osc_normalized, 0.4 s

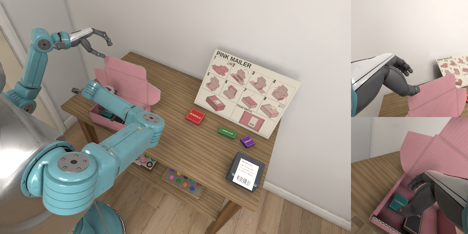R 485 92 80, -2 17 -98, 99 11 0, 66, tips 15 6 124, 21 87 125, 4 87 125. L 563 111 325, 39 -63 -67, -88 -4 -47, 43, tips 15 -18 125, 21 -76 126, 4 -76 125. Base. Camera -11 -474 841, 60 25 -76, 47 -88 8

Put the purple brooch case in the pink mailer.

[0.008, -0.444, 0.176, -0.034, 0.007, -0.122, -0.57, 0.001, -0.024, 0.000, 0.000, 0.025, 0.000, 0.000, 0.034, 0.000, 0.000, 0.000, 0.000, 0.000, 0.000, 0.000, 0.10, 0.000, 0.000, 0.000, 0.000, 0.000, 0.000, 0.000, 0.000, 0.000, 0.000, 0.000, 0.000]
